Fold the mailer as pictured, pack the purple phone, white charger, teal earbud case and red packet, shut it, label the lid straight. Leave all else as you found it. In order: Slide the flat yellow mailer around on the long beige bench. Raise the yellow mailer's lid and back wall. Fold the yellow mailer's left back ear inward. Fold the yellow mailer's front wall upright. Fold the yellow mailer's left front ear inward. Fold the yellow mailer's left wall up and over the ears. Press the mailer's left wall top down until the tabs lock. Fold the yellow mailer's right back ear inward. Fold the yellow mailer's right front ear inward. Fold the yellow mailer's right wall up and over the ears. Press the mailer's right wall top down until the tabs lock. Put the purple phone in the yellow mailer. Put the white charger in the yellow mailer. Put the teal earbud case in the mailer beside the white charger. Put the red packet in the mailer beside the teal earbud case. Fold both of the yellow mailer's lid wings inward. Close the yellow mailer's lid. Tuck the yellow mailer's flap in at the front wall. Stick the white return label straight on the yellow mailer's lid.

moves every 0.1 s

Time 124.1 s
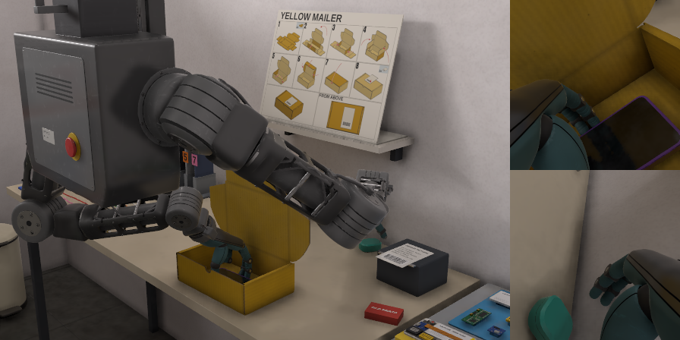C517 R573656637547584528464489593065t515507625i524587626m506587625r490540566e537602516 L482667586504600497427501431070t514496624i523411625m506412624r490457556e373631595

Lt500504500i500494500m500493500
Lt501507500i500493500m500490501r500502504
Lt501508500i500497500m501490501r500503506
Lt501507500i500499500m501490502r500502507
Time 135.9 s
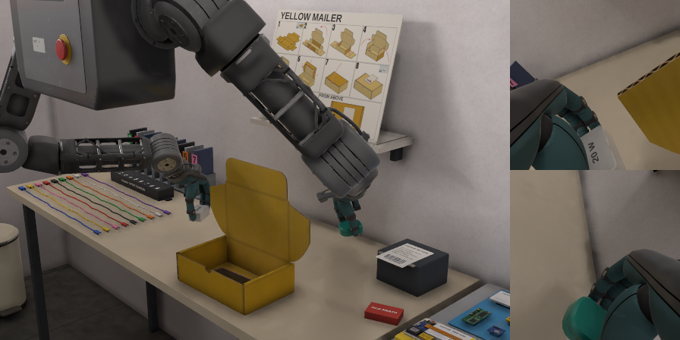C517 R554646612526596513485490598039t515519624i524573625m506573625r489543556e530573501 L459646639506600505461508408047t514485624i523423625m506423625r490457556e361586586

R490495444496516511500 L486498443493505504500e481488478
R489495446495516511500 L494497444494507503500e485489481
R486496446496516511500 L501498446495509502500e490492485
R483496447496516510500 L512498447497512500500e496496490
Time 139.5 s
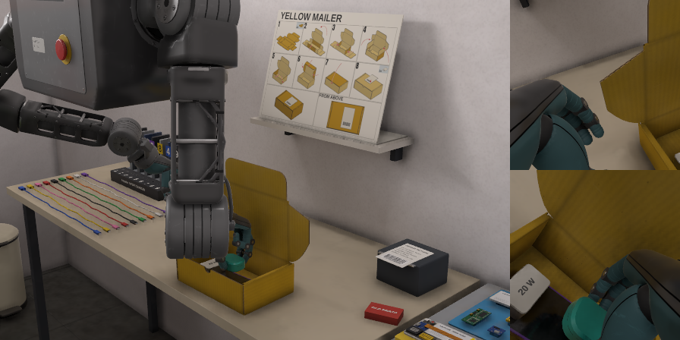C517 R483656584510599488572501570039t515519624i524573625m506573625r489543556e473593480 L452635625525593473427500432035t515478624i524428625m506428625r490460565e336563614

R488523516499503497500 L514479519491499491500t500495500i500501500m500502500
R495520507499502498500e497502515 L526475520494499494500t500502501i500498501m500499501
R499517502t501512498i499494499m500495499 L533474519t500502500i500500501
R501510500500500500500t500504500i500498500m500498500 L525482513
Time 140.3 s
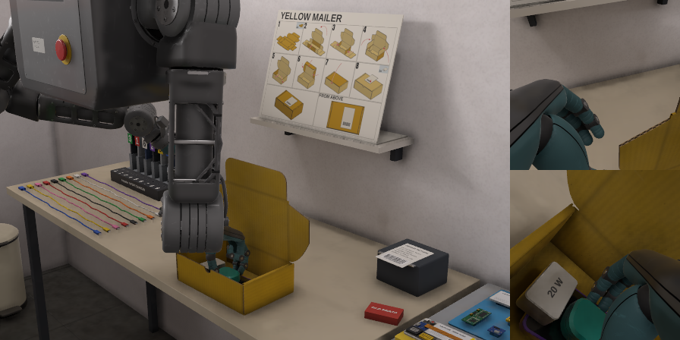C517 R481664587512598487573500568048t515515625i524578625m507578625r489543556e470594488 L464624633531589467427500432036t515479624i524428626m506428626r490460566e341562627

Rt500496500r500499505
Rr500500506
Rr501499506
hold
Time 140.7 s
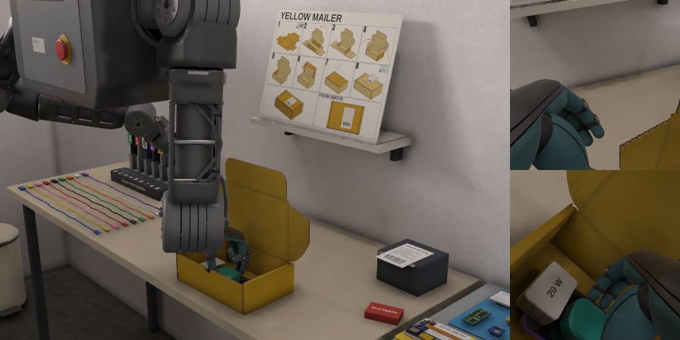C517 R481664587512598487573500568055t515512624i524582625m507582625r490541564e471594488 L464624633531589467427500432036t515479624i524428626m506428626r490460566e341562627

Rr500499503
hold
hold
R498480498500501500500
R497461495500503500500
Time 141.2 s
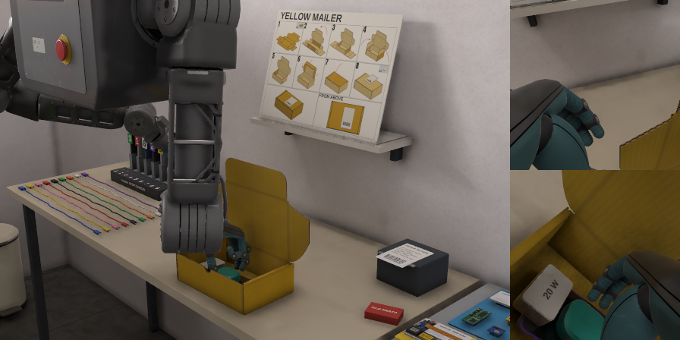C517 R480659587512598487574500568055t515512624i524582625m507582625r490541566e470594487 L464624633531589467427500432036t515479624i524428626m506428626r490460566e341562627

R501453489501506501500
R510461482501509501500
R525476472503511502500e507495472
R537489463504511503500
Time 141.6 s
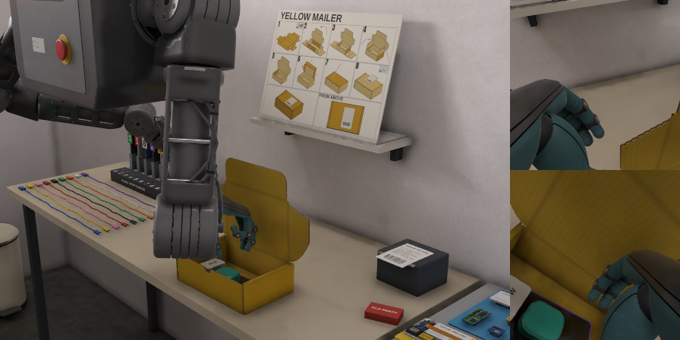C517 R485646579508599489582500558055t515512624i524582625m507582625r490541566e469592479 L463624633531589467427500432036t515479624i524428626m506428626r490460566e341562627

R545497458505510503500
R546498458505510503500
R545499460505510503500
R546498463505508503500t500494500i499506500m500506500e522483463
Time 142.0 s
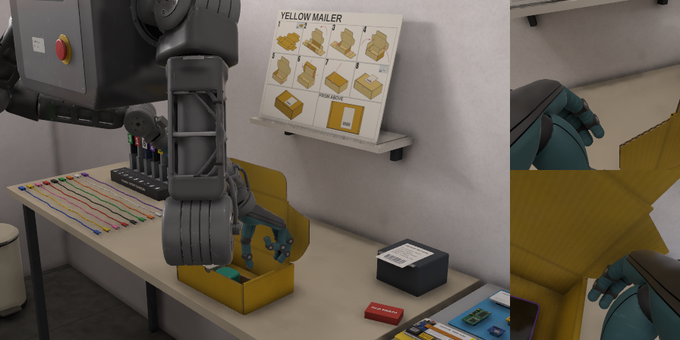C517 R501645564503600495588500548055t515512624i524582625m507582625r490541566e475587463 L464624633531589467427500432036t515479624i524428626m506428626r490460566e341562627

R548499470504503502500e529482468
R551499478503497502500i500504500e536482475
R553500489502490501500e542483484
R554502497501485500500e548483490
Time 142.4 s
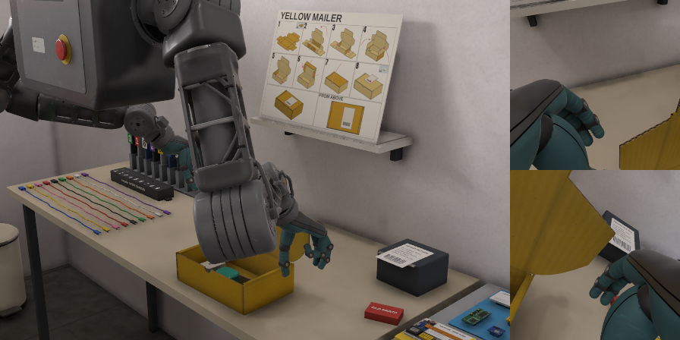C517 R523645554500600500585500552067t515506625i524587626m507588625r490541566e489580452 L464624633531589467427500432036t515479624i524428626m506428626r490460566e341562627

R552503500500481500500
R549504499500480500500
R544504495500479500500
R540506492501479500500
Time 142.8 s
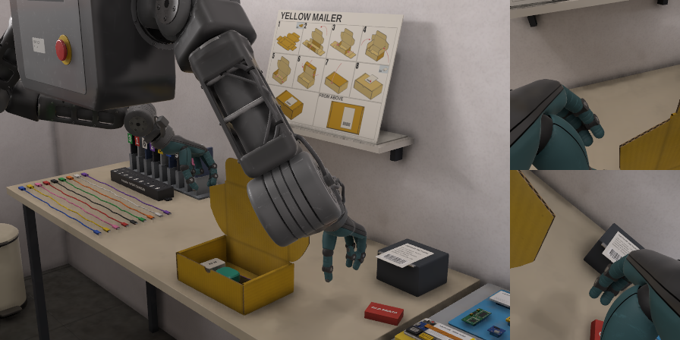C517 R542646553500600499567500574067t515506625i524587626m507588625r490541566e508572449 L464624633531589467427500432036t515479624i524428626m506428626r490460566e341562627

R537507490501480500500
R536511488500482500500
R536521488500487500500
R534530489500493500500
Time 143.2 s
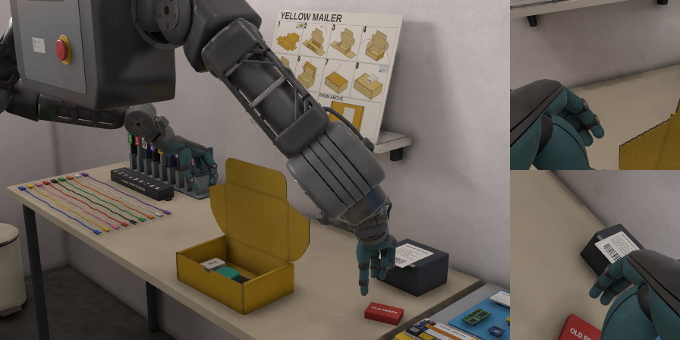C517 R557652548501600500549500587067t515506625i524587626m507588625r490541566e521562450 L464624633531589467427500432036t515479624i524428626m506428626r490460566e341562627

R521524493
R508510498500499500500
hold
hold
hold
